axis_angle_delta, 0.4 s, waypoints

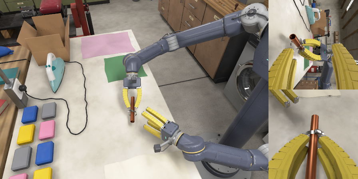R 696 -304 939, 39 67 -63, 87 -50 0, 18. L 696 -176 1000, 31 -95 -9, 7 -7 100, 79. Camera 964 216 1698, -33 -60 -73, -87 50 -3

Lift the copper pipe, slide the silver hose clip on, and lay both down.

right position: 0.0 0.0 -3.2; rotation: 0.90 -0.43 0.04 2.6; gripper: 5.8
left position: -0.8 2.6 1.4; rotation: -0.43 -0.33 -0.84 0.4; gripper: 7.8
